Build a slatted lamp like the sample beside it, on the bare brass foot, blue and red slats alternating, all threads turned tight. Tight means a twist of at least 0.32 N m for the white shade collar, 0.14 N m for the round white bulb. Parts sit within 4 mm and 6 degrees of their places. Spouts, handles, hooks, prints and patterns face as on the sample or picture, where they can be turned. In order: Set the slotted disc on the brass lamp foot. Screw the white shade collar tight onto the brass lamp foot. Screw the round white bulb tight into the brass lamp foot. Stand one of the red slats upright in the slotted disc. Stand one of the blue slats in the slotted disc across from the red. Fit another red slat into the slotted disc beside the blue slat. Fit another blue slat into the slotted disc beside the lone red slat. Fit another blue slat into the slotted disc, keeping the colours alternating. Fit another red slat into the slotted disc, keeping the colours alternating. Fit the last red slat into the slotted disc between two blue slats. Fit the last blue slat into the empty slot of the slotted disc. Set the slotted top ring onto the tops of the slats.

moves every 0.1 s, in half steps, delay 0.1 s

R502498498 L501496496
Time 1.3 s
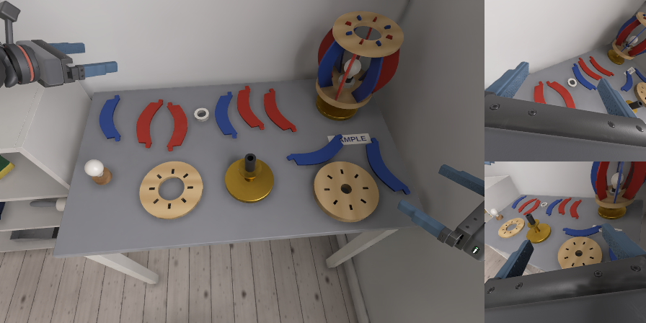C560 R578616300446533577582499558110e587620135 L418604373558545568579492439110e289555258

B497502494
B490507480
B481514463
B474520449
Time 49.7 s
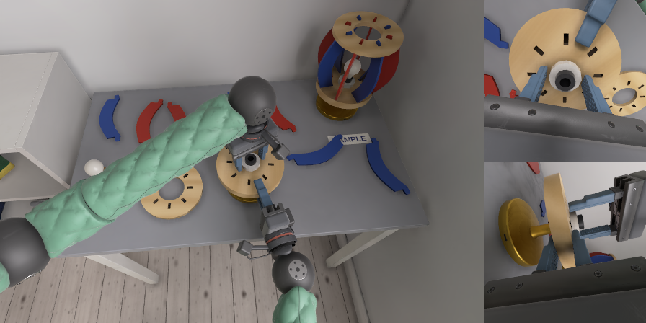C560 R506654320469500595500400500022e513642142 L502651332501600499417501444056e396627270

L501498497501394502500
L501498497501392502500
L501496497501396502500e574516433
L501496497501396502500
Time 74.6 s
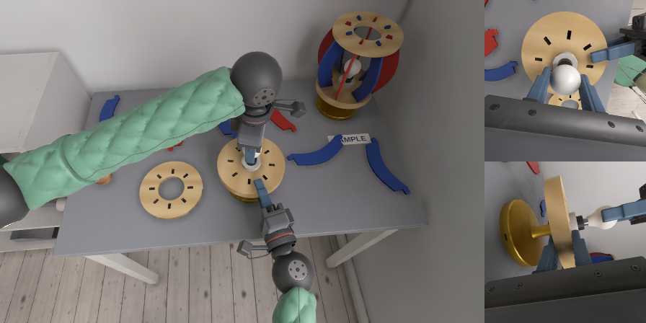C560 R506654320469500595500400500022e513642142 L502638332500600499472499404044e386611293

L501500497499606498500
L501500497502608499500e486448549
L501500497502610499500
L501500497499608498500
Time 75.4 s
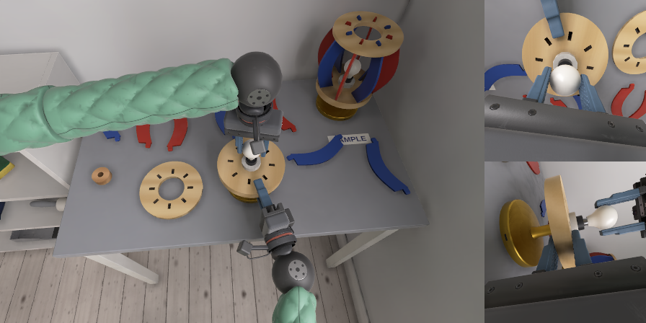C560 R506654320469500595500400500022e513642142 L502638332500600499404500527044e379591312

L503498496502608499500
L501498497502608499500
L501498497499606498500
L503498496500606500500e506460526
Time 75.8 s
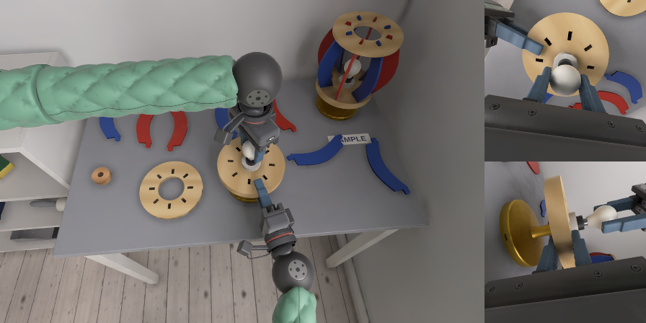C560 R506654320469500595500400500022e513642142 L502638332500600499453501588044e377582318

L503498496500608500500
L503498496500610500500
L503498496499606498500
L503498496499606498500
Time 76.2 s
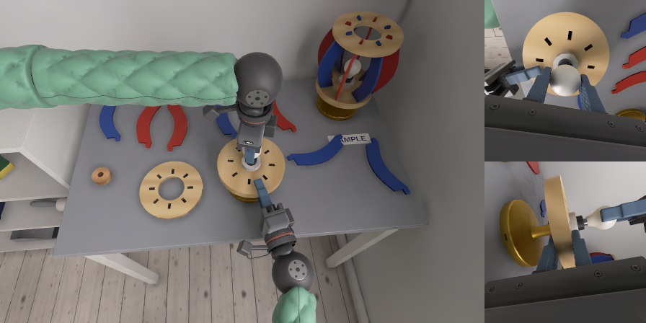C560 R506654320469500595500400500022e512641142 L502638332499600499530501595044e378574323

L503498496500608500500
L503498496500608500500
L503498496499606498500e509466518
L503498496499606498500
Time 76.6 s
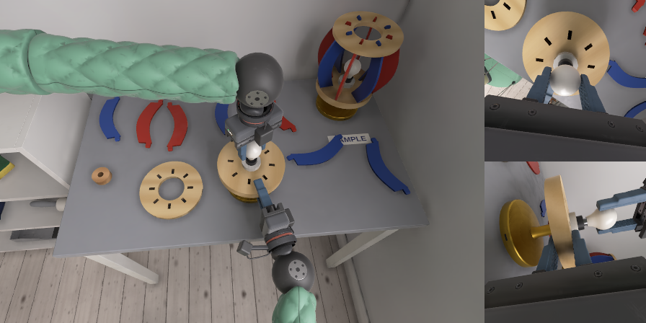C560 R506654320469500595500400500022e512641142 L502639332499600499589501546044e378567327

L503498496501610497500
L503496496501608497500
L503496496499608498500
L503496496499606498500
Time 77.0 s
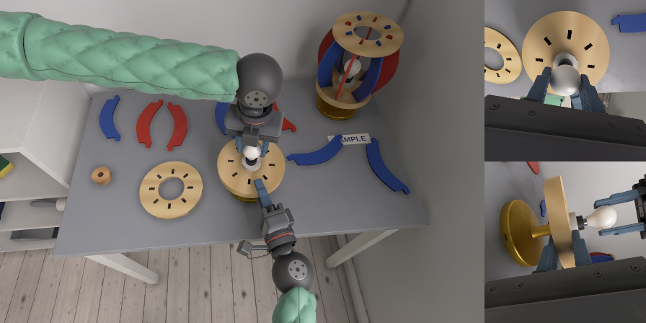C560 R506654320469500595500400500022e512641142 L502639332499600500595501469044e379560330

L503496496499610498500
L503496496499606498500e511472513
L503496496499598498500
L503496496499564498500
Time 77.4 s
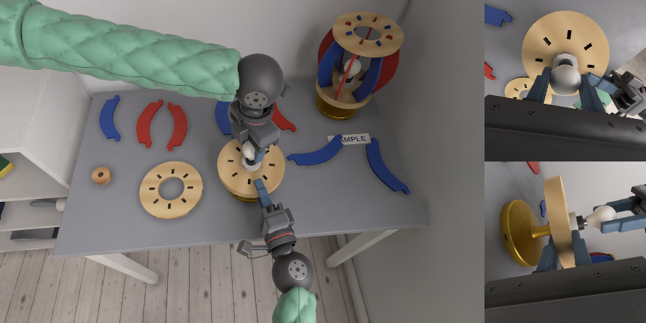C560 R506654320469500595500400500022e512641142 L502639332499600500546501411044e380554333

L501496497499526498500
hold
hold
L501496497497500499510
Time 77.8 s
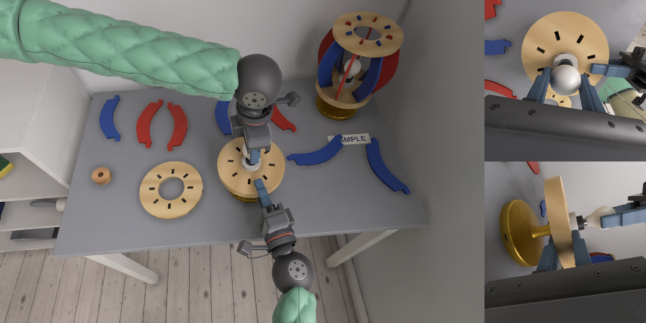C560 R506654320469500595500400500022e513642142 L502639332500600500518500402044e380552333

hold
hold
L501496497500500500500
L500498496500492500500
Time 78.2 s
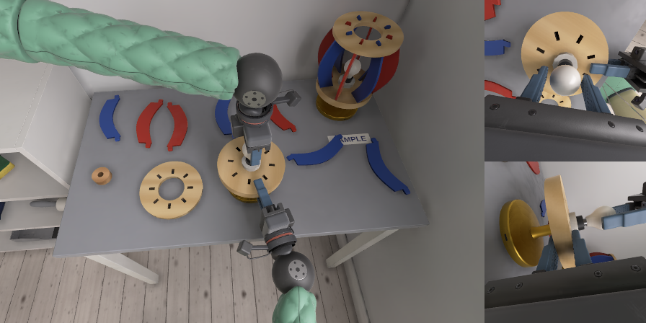C560 R506654320469500595500400500022e513642142 L502639333500600500518500402054e380552333

L500498496500456500500
L501498497500420500500
L501496497501400502500
L500496496501396502500
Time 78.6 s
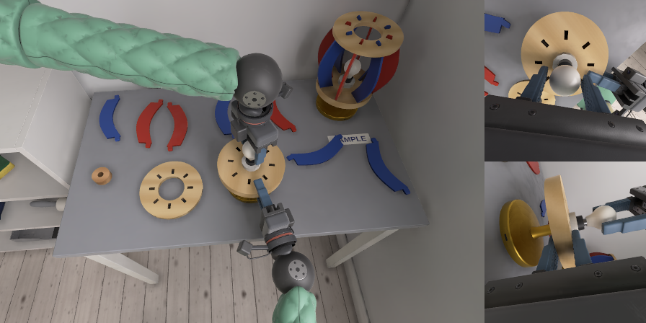C560 R506654320469500595500400500022e513642142 L502639333500600500555500416054e379555332

L501496497500396500500e504526489
L501498497500398500500
L501498497500396500500
L500500496501396502500
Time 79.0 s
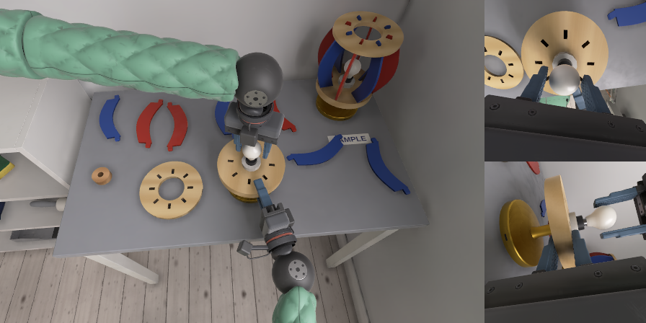C560 R506654320469500595500400500022e512641142 L503639332500600499597500478054e379560330

L499496498501394502500
L501496497501394502500e506528488
L499498498500398500500
L501498497500396500500
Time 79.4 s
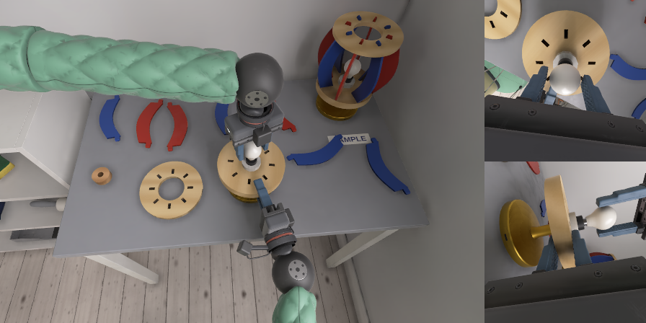C560 R506654320469500595500400500022e512642142 L503639332499600499585501552054e378567327

L499496498501396502500
L501498497501394502500
L501498497500396500500
L501496497500398500500e507532481
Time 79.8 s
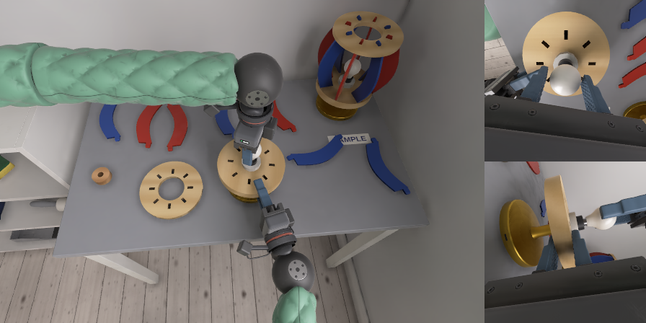C560 R506654320469500595500400500022e513642142 L502639332500600499525501597054e377574323

L501496497501398502500
L501498497501396502500
L501498497501396502500
L501498497500396500500e509536478
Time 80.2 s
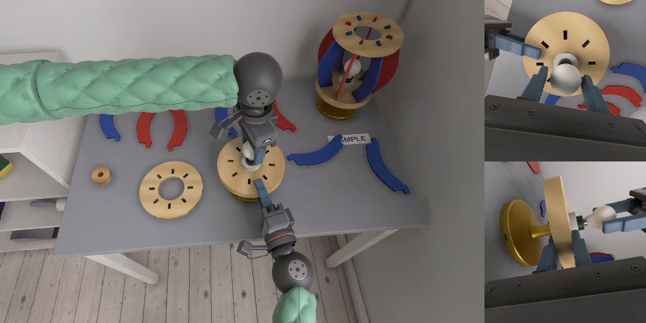C560 R506654320469500595500400500022e513642142 L502639332500600499451501587054e377581319

L501498497500396500500
L499498498501398502500
L498498496501396502500
L501498497501394502500
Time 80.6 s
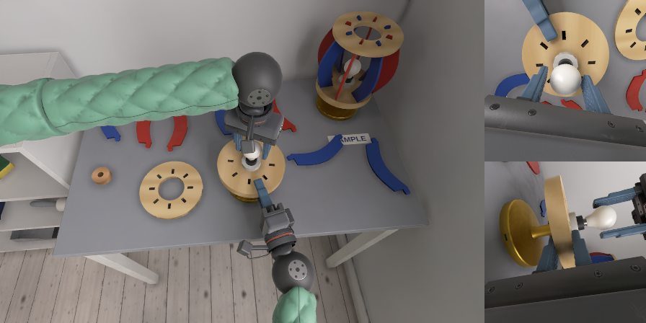C560 R506654320469500595500400500022e513642142 L502639332500600498404500529054e378589313

L501498497501396502500e517540467
L501496497503396501500
L501496497503396501500
L500498496500394500500
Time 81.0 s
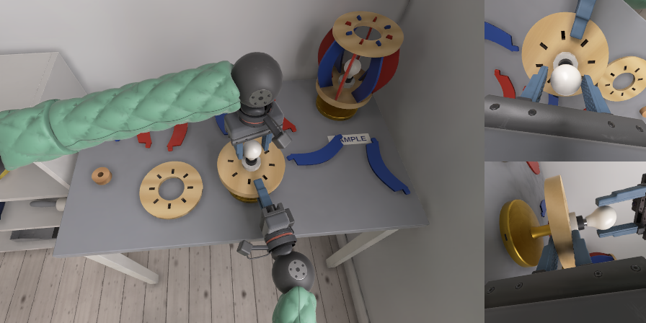C560 R506654320469500595500400500022e512641142 L502638333500600499411500454054e380598306

L501498497500396500500e525546459
L501498497501402502500
L499498498501438502500
hold
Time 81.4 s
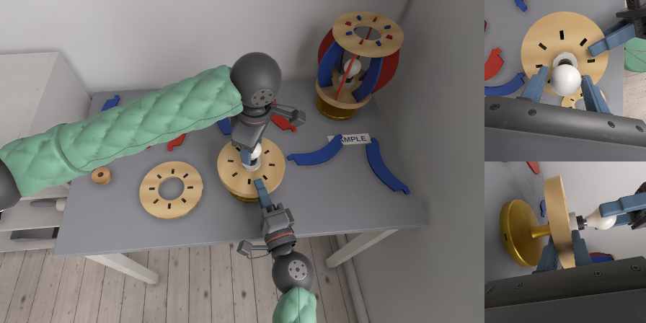C560 R506654320469500595500400500022e513642142 L503639332500600499463499407054e384608296

L499496498503496501500
hold
hold
L501496497500502500497
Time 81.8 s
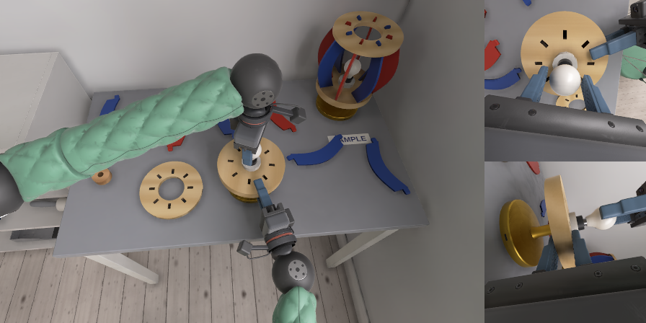C560 R506654320469500595500400500022e513642142 L502639332500600500467500405054e385610295

hold
hold
L501498497500500500497
hold
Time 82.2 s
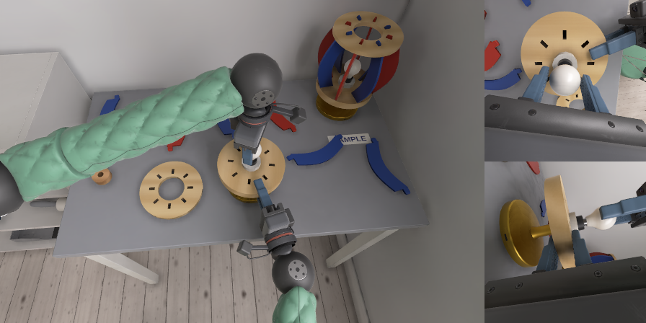C560 R506654320469500595500400500022e513642142 L502639332500600499467500406048e385609295

L501498497500500500497
hold
L499496498500500500497
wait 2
L499496498500506500500
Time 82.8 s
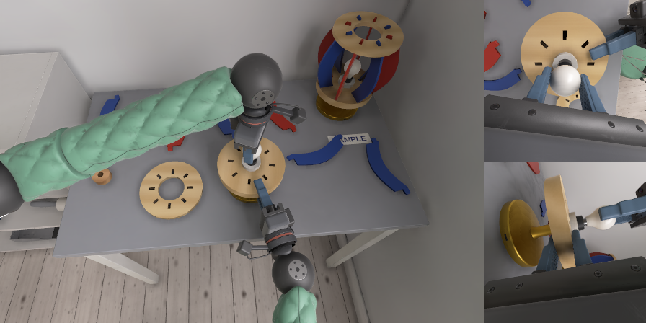C560 R506654320469500595500400500022e513642142 L502639332500600499467499406044e385610295

L501496497500542500500
L501496497500582500500e487458542
L501496497500602500500
L499496498500602500500
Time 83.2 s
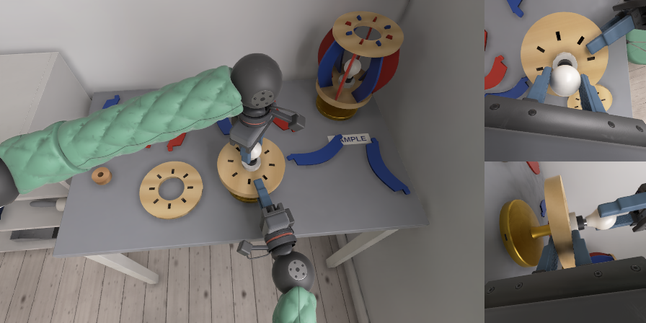C560 R506654320469500595500400500022e513642142 L502639332500600499440499420044e383605299

L501496497499602498500
L501496497499606498500e492450544
L502496499502604499500
L502496499502604499500
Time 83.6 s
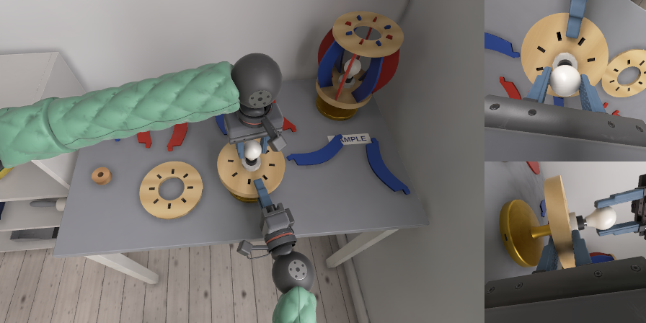C560 R506654320469500595500400500022e513641142 L502639332500600499401500484044e379595308

L502496499500604500500
L502496499499602498500
L502496499499604498500
L504496498502604499500e504458531
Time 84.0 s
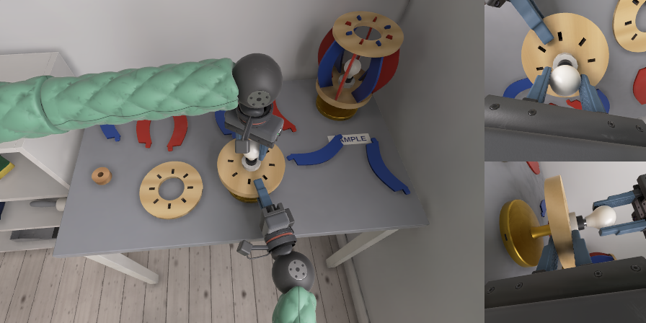C560 R506654320469500595500400500022e512641142 L502639332500600499418501557044e378587315

L504496498501606497500
L503496496499604498500
L503496496500606500500
L503496496502602499500
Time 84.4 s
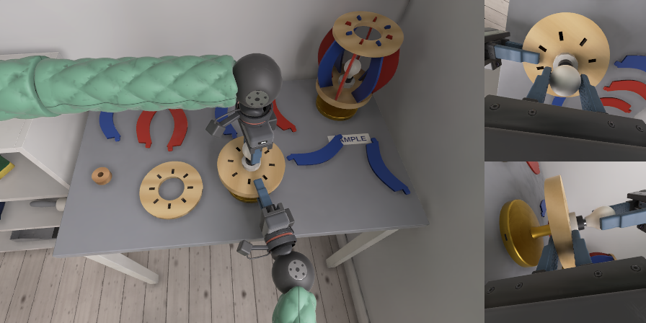C560 R506654320469500595500400500022e513642142 L502639332500600499481501598044e377578320

L503496496501604497500
L503496496499606498500
L503494496500604500500e512464521
L503494496502604499500
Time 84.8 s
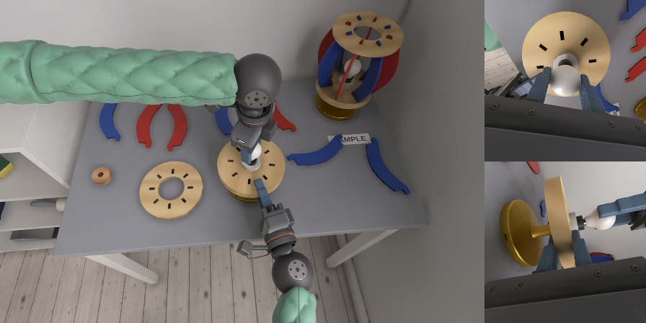C560 R506654320469500595500400500022e513642142 L502639332500600499554501584044e377572324

L503494496502606499500
L503494496499606498500
L503494496499606498500
L503494496501604497500
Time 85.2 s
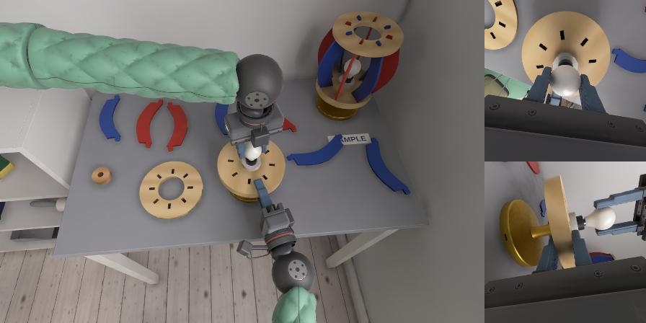C560 R506654320469500595500400500022e512642142 L502639333499600499597501523044e378564328

L503494496501606497500
L503494496501604497500e511470514
L501494497499604498500
L503494496499606498500
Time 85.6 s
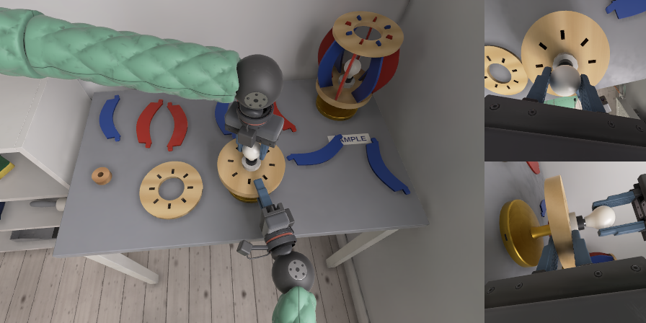C560 R506654320469500595500400500022e513642142 L502639333499600500586500450044e379559331

L500494496499604498500
L501494497499598498500
L501494497500560500500
L501494497500524500500
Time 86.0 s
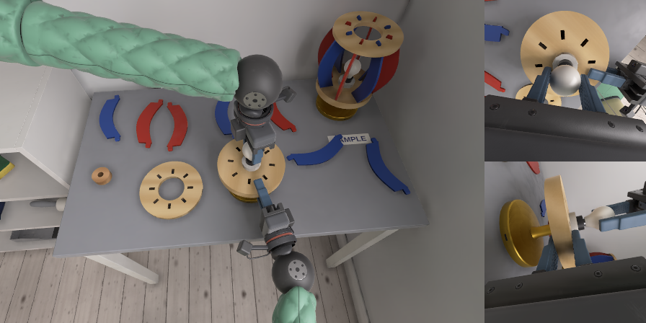C560 R506654320469500595500400500022e513642142 L502640333500600499528500404044e380553333

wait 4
L500494496
L500492496
hold
hold
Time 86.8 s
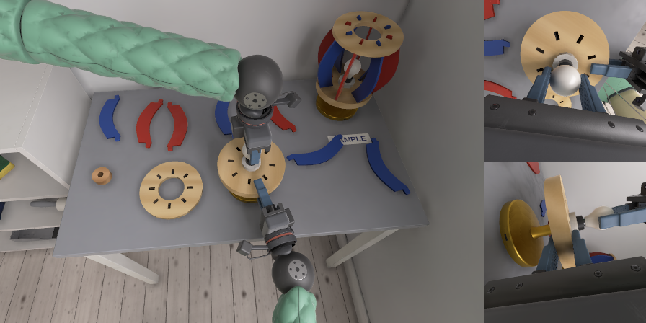C560 R506654320469500595500400500022e513642142 L502640332499600500518500402044e380553333

L500492496499500498509
hold
hold
hold
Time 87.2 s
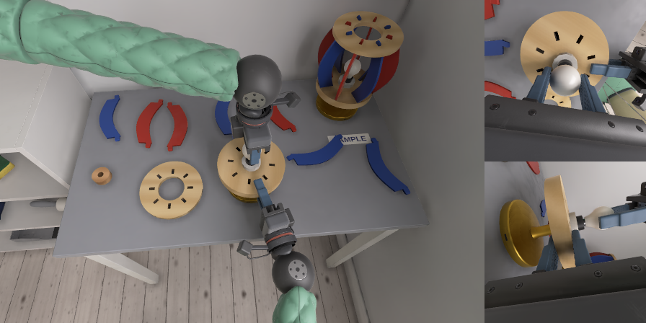C560 R506654320469500595500400500022e513642142 L502639332500600499518499402052e380553333

hold
hold
L501498497501476502500
L501498497501436502500e506514495
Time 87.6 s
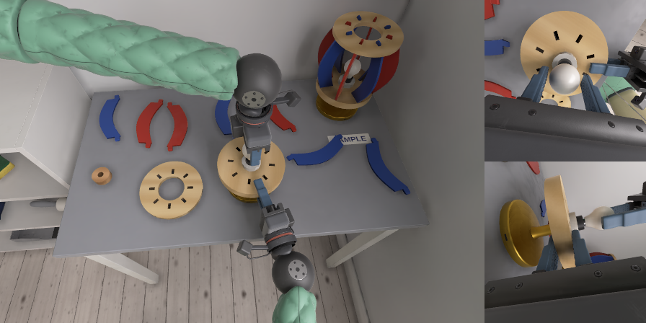C560 R506654320469500595500400500022e513642142 L502639332500600499520499402053e380552333

L501498497500406500500
L501496497500396500500
L498498496501396502500
L501496497501396502500
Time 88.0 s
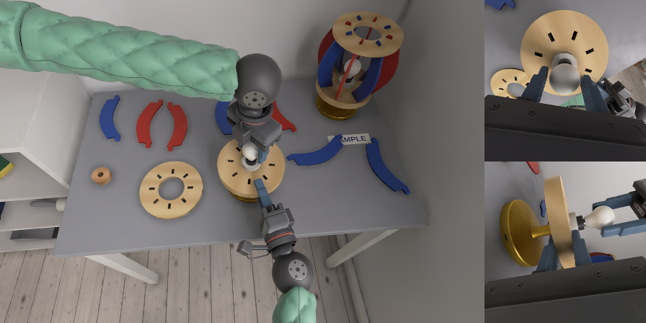C560 R506654320469500595500400500022e512641142 L502639332500600499577499436053e379556332

L501498497501396502500e502526490
L501498497500394500500
L501498497501396502500
L501496497501396502500
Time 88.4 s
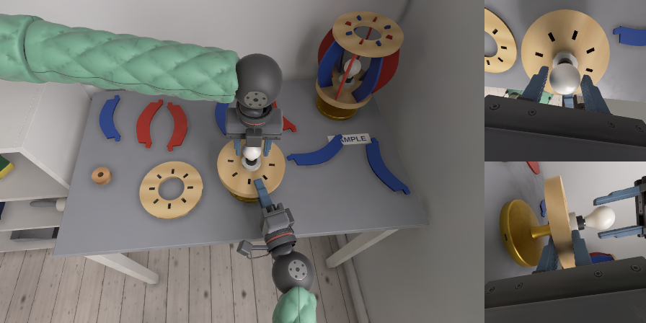C560 R506654320469500595500400500022e513642142 L502639332500600499600500506053e378562329

L501498497501396502500
L499498498500396500500
L499498498500396500500e502528486
L499496498501394502500
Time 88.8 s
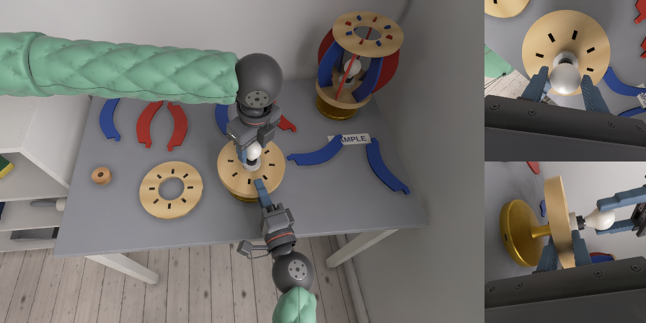C560 R506654320469500595500400500022e513642142 L502639332500600499568501574053e378569326

L501496497501394502500
L500498496501398502500
L501498497501396502500
L501498497500394500500
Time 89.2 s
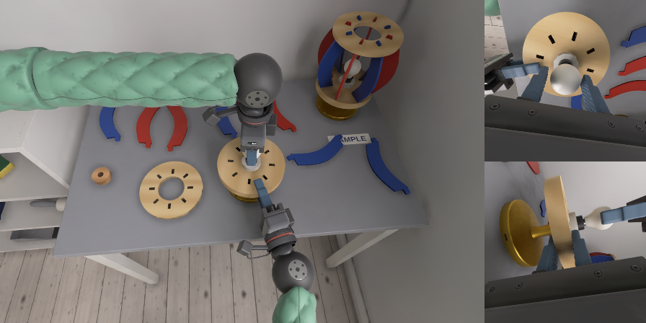C560 R506654320469500595500400500022e513642142 L502639332499600499497501600053e377575322

L501498497500394500500
L501496497501398502500e508532480
L501496497501396502500
L501498497501396502500
